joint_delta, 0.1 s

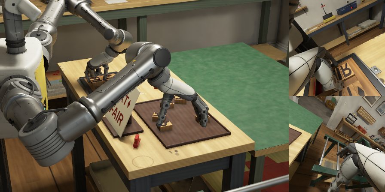R joints 61 92 -30 103 -93 82 -150, 560 -387 267, 0 0 -100, 100 0 0, 104, tips 9 -10 133, 25 112 135, 7 113 135, -11 113 131. L joints 83 101 -94 135 122 -95 -113, 309 451 41, -6 20 -98, 96 29 0, 37, tips 12 -13 134, 16 -84 135, 7 -48 68, -11 -47 60. Torso joints 635. Base. Camera 355 -1580 928, 8 90 -44, 100 -9 0

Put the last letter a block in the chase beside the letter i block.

L517493515494523481508499t500498500i500499500m500501506r500501505 B500500500
